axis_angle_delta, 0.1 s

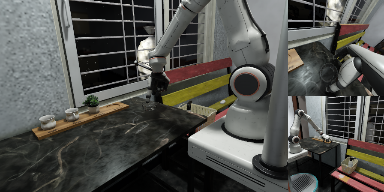R 641 -73 383, 23 12 -97, 47 -88 0, 120, tips 21 -5 177, 34 137 178, 9 137 178, -14 57 94, -31 55 84. Base. Camera -154 637 716, 74 -60 -29, -64 -76 -6

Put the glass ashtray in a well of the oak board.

position: 0.1 0.0 -0.5; gripper: 12.0; thumb: 0.0 0.0 0.0; index: 0.0 0.0 0.0; middle: 0.0 0.0 0.0; ring: 0.0 0.0 -0.1; little: 0.0 0.0 0.0
base: 0.0 0.0 0.0
